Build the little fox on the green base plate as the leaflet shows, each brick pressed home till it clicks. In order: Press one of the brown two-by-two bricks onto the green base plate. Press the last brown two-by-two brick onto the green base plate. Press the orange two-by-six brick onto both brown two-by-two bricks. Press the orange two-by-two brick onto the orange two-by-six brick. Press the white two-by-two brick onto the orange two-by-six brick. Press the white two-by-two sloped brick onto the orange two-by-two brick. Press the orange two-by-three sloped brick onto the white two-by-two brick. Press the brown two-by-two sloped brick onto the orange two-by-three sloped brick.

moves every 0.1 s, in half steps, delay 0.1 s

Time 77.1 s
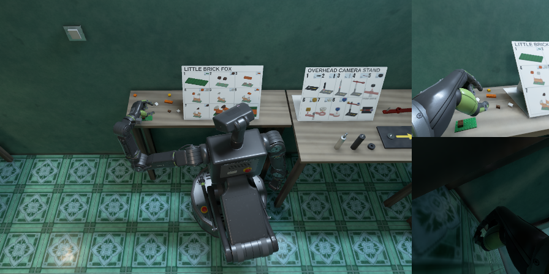C558 R652999498560576527520454586004t515533624i516560626m507544565r490542558l478541553e614912458 L429806492562563547518547414017t515475625i515431626m506457574r490460566l479461559e409862441

B480542495
B478547495
B475552495
B473557494
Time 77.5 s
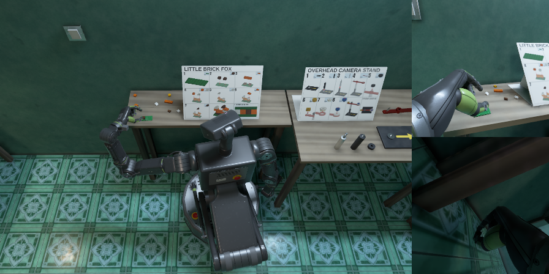C558 R638999485560575526521453586004t515533624i516560626m507544565r490542558l478541553e599912445 L414806482563562546517547413017t515475625i515431626m506457574r490460566l479461559e394862431

B471561494
B470563494
B470564493
B470564493
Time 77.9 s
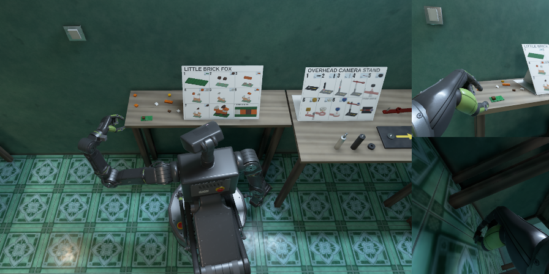C558 R616999467561575525522453586004t515533624i516560626m507544565r490542558l478541553e577912427 L392806467564562545515547413017t515475625i515431626m506457574r490460566l479461559e371862417

R500500500499500502500 B470564493
B471561494
B473557494
B475553495
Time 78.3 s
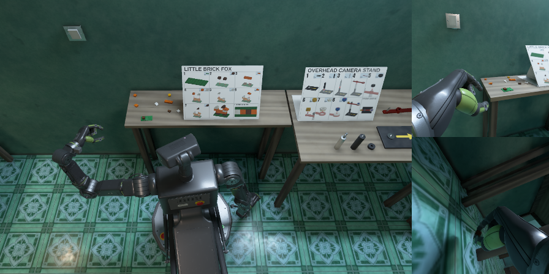C558 R592999447561576524524454585004t515533624i516560626m507544565r490542558l478541553e554912408 L368806452565562544514547413017t515475625i515431626m506457574r490460566l479461559e347862402

B477549495
B479544495
B483537496
B486530497
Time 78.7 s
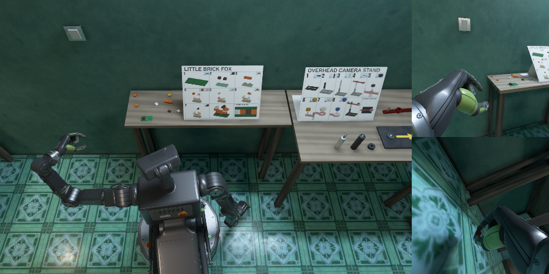C558 R574999432561576523525454585004t515533624i516560626m507544565r490542558l478541553e534912393 L349806440565562543512547413017t515475625i515431626m506457574r490460566l479461559e328862391

B490522498
B493514498
hold
Rt500507498
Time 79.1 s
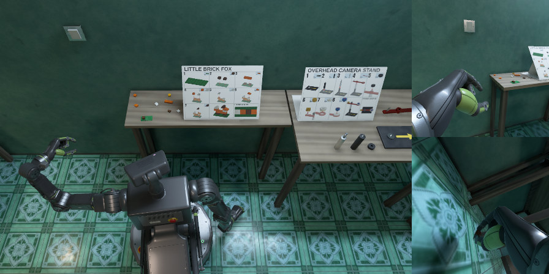C558 R564999424561576522526454585004t515533624i516560626m507544565r490542558l478541553e525912386 L340806435566562542512547413017t515475625i515431626m506457574r490460566l479461559e318862385

hold
hold
hold
hold
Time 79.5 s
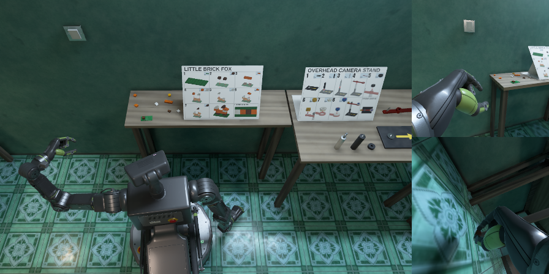C558 R565999425561576522526454585004t515533624i516560626m507544565r490542558l478541553e525912386 L341806435566562542511547413017t515475625i515431626m506457574r490460566l479461559e318862386

hold
hold
R500496500e500496500 L502494501
R500486500e500486500 L502484501e500486500
R500476500e500476500 L502474501e500476500
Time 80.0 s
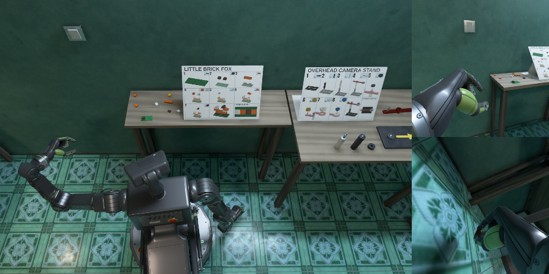C558 R565999425561576522526454585004t515533624i516560626m507544565r490542558l478541553e525911386 L340805435566562542512547413017t515475625i515431626m506457574r490460566l479461559e318862386

R500466500e501466498 L500466503e500466500
R500456500e515454494 L502456504e498458499
R502446501e531446487 L503446503e495448496
R502448501e525448489 L502448501e497450497
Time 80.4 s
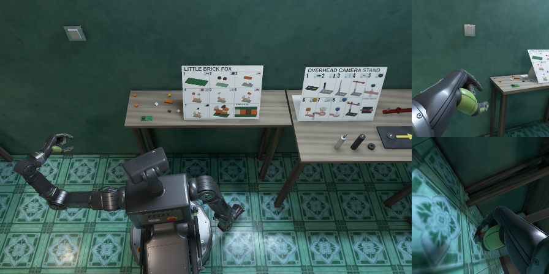C558 R565999425561576522526454585004t515533624i516560626m507544565r490542558l478541553e527904386 L340797435566562542511547413017t515475625i515431626m506457574r490460566l479461559e318855385

R500456500e505456497 L502456501e500456500
R497460500e497460500 L500460503e500460500
R500458500e500458500 L500458503e500460500
R500456500e503456500 L502456501e500456500
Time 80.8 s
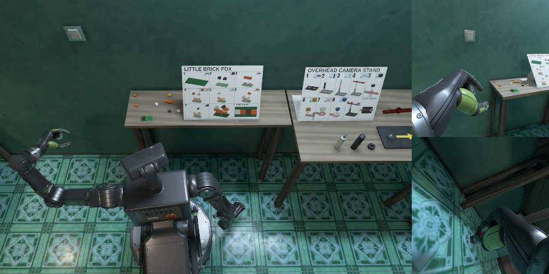C558 R564993425561576522526454585004t515533624i516560626m507544565r490542558l478541553e530894384 L340787435566562542511547413017t515475625i515431626m506457574r490460566l479461559e317845385

R500460500e496460502 L503458503e502460501
R500460500e500460500 L503458503e500458500
R502460501e500460500 L500458503e500460500
R502460501e496460502 L502460501e502462501
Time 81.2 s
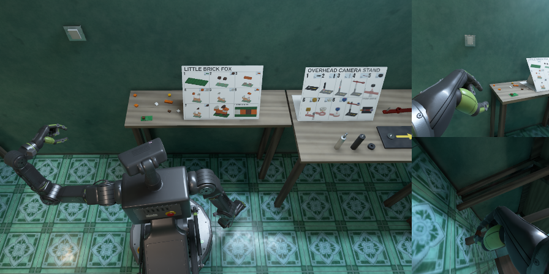C558 R565983425561576522526454585004t515533624i516560626m507544565r490542558l478541553e530885384 L340778435566562542511547413017t515475625i515431626m506457574r490460566l479461559e317836385

R500460500e493460502 L502460501e502462501
R499458502e497458500 L502458504e500458500
R499456502e504456498 L502454504e498454499
R500458500e503458500 L502456501e500456500
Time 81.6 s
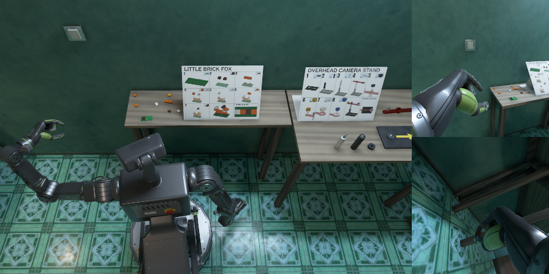C558 R564975425561576522526454585004t515533624i516560626m507544565r490542558l478541553e530876384 L340769435566562542511547413017t515475625i515431626m506457574r490460566l479461559e317827385

R501462498e496462502 L502460501e502462501
R502462501e493462502 L502460501e502462501
R499458502e501458498 L502458504e500458500
R500458500e500458500 L503458503e500460500
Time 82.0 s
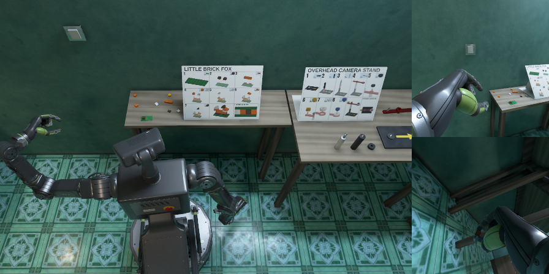C558 R565966425561576522526454585004t515533624i516560626m507544565r490542558l478541553e529867384 L340761435566562542512547413017t515475625i515431626m506457574r490460566l479461559e317818385

R501462498t502507498e488462505 L502462501e502464501
R500472503e462474515 L502470501e506472505
R500482503e470484511 L500480503e505482504
R500492500e491492505
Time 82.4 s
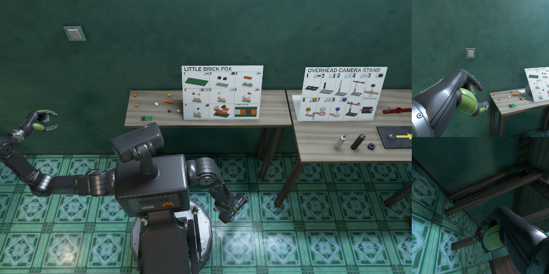C558 R564959425561576522526454585004t515533624i516560626m507544565r490542558l478541553e526859386 L340753435566562542512547413017t515475625i515431626m506457574r490460566l479461559e318810385

Re503498500
hold
L503496503
hold
hold
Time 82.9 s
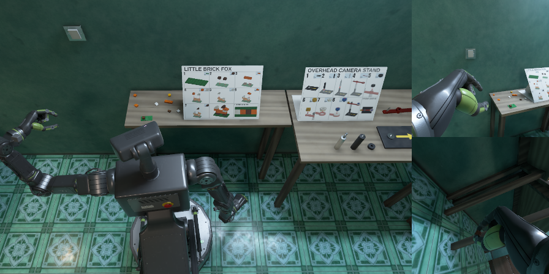C558 R564958425561576522526454585004t515533624i516560626m507544565r490542558l478541553e525859386 L340753435566562542512547413017t515475625i515431626m506457574r490460566l479461559e318810386

hold
R500500500e498500490
Re494502485
hold
R500500500e493500489
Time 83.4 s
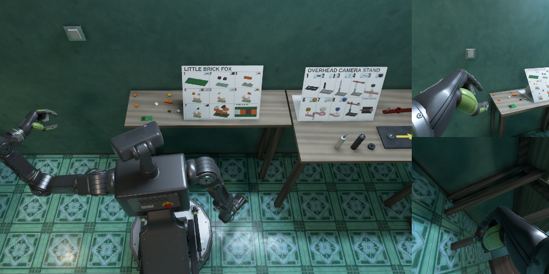C558 R564958425561576522526454585004t515533624i516560626m507544565r490542558l478541553e524859385 L340753435566562542512547413017t515475625i515431626m506457574r490460566l479461559e318810386

Re492502488
hold
R500500500e492502491
R500500500e488502490
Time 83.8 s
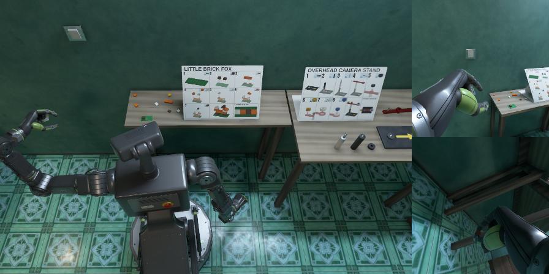C558 R564958425561576522526454585004t515533624i516560626m507544565r490542558l478541553e523859383 L340753435566562542512547413017t515475625i515431626m506457574r490460566l479461559e318810386

Re488502490
hold
R500500500e489502494
R501510506498502512500e495498488
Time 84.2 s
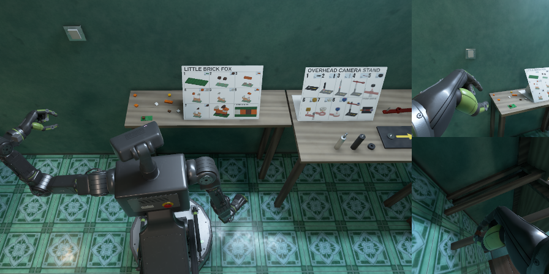C558 R565958425561576523526454585004t515533624i516560626m507544565r490542558l478541553e521859381 L340753435566562542512547413017t515475625i515431626m506457574r490460566l479461559e318810386

R504522511494504526500e511494483
R505524522493504536500e526490485
R502522525494504539500t501508498e531488487
R497518526494504539500t501510497i501491497m500501499r500501499
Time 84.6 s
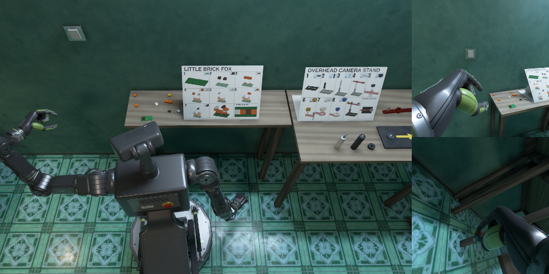C558 R565962427549585519534461585004t515533624i516560626m507544565r490542558l478541553e522859379 L340753435566562542512547413017t515475625i515431626m506457574r490460566l479461559e318809386

R493512528494502539500t501511497i502490497l500501499
R489506529492502538500t501510497i501492497m500501498r500501498
R486502530493502536500t501508498i501493498m500500499r500500499
R483494533493500536500t501507498i501494498m500500501
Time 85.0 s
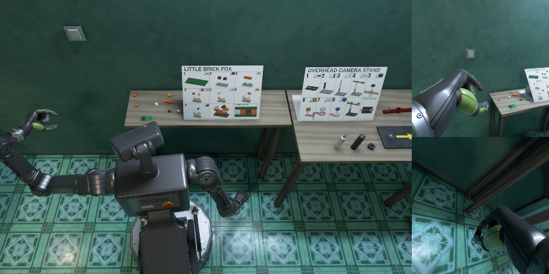C558 R562965433524596514545476586004t515534624i516560626m507545564r490543557l478542552e529856377 L340753435566562542512547413017t515475625i515431626m506457574r490460566l479461559e318810386

R480490530492498538500r500500501l501499501
R477482531491498536500t501508498i501493498
R473478529492496535500t501507498r500500501
R467472530492494535500e500498487
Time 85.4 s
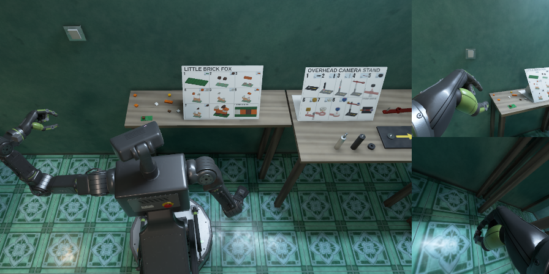C558 R556963440494599508548496587004t515534624i516560626m507545565r490543557l478541552e536853375 L341753435566562542511547413017t515475625i515431626m506457574r490460566l479461559e318810386

R467468527490494534500t501508498e486504486
R464460525489492532500t501507498
R465454520487490531500
R465450517486490530500
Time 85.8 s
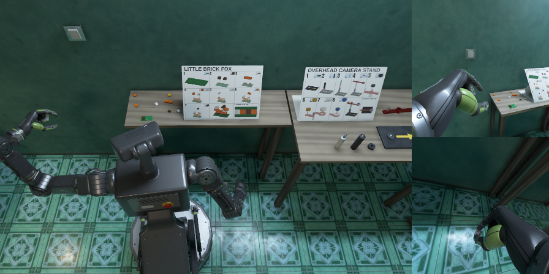C558 R549956445473596502543511589004t515534624i516560626m507545565r490542558l479541552e534853373 L340753435566562542512547413017t515475625i515431626m506457574r490460566l479461559e318809386

R463448513486488530500t501508498i501492498
R461444512484486528500t501510497i501490497m500500499r500500499l500501499
R460440508484486528500t502511497i502489497
R462436502484484526500t502513496i502487496r500501498
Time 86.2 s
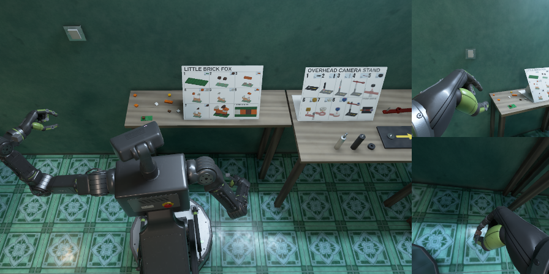C558 R540944447454588488531528591004t515534624i515560626m507545564r490542558l478541552e541849373 L340753435566562542512547413017t515475625i515431626m506457574r490460566l479461559e318809386

R463434495481482523500t502514495i502486495m500500499l500500499
R465432492481482520500t502514495
R466428488481482520500
R467426483479480519500
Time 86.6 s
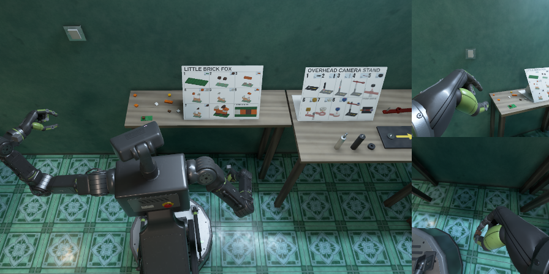C558 R531930445443577471514544589003t515535624i516559626m507545563r490543556l478542551e548844373 L341753435566562542512547413017t515475625i515431626m506457574r490460566l479461559e318809386

R469426477476478516500t501511496i502487495
R473426473476476514500t500506498i501492497
R479428469477476512500t499496503i500502502m499499511r500497510l501498509
R487454481486486507500
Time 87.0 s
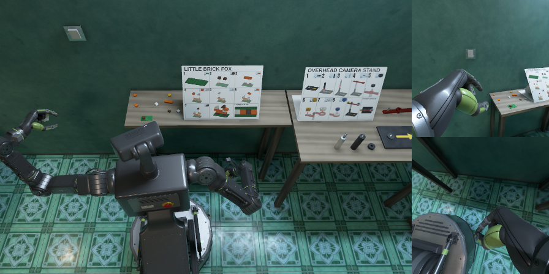C558 R524914439441563450494558581000t516541622i517552623m507545563r490543556l478542551e556838375 L341753435566562542512547413017t515475625i515431626m506457574r490460566l479461559e318809386

Rt499499502i500500502
R500500500499500502500t500504500i500497500m500500503
Rt500505500
Rt500506498i501494498l500500499
